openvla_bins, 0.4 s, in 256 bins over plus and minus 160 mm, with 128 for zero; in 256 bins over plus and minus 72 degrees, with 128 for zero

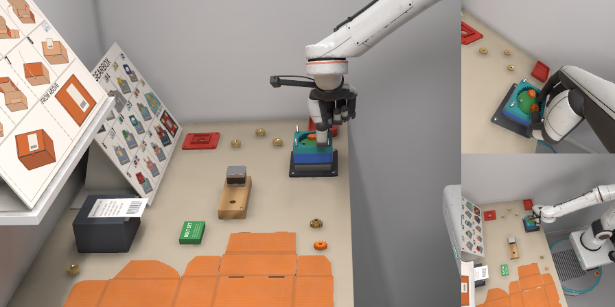R 220 -30 1837, 7 89 46, 17 -47 87, 13, tips 24 42 155, 25 91 156, 9 61 101, -14 59 88, -31 57 80. Base. Camera 1677, -9 -89 -44

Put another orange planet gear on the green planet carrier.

127 119 122 128 128 128 27 128 128 128 128 128 128 128 128 128 128 127 129 128 128 128 128 128 128
